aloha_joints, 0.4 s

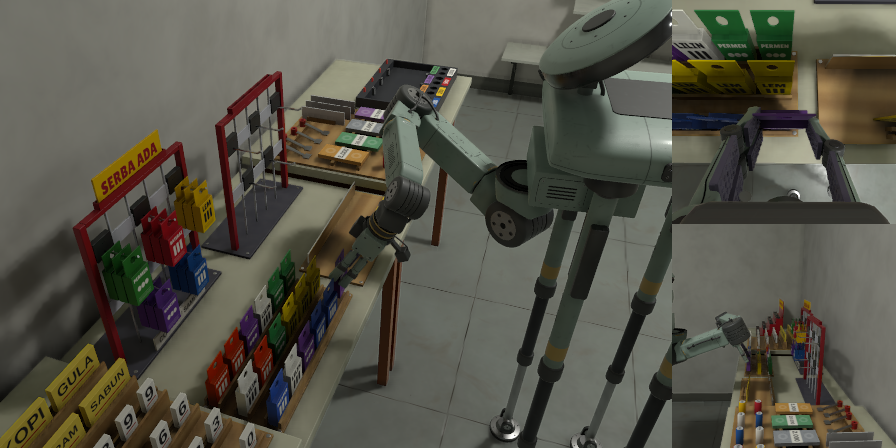R joints 39 111 -71 139 -91 96 -71, 581 162 862, 50 -6 -87, -12 -99 0, 51. Torso joints 527. Base. Camera 368 1159 1729, 18 -79 -59, -97 -23 0
[0.678, 1.938, -1.246, 2.421, -1.587, 1.670, -1.242, 0.42, 0.527, 0.000, 0.000, 0.000]

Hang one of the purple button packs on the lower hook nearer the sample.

[0.736, 1.973, -1.048, 2.289, -1.447, 1.767, -1.404, 0.41, 0.527, 0.000, 0.000, 0.000]
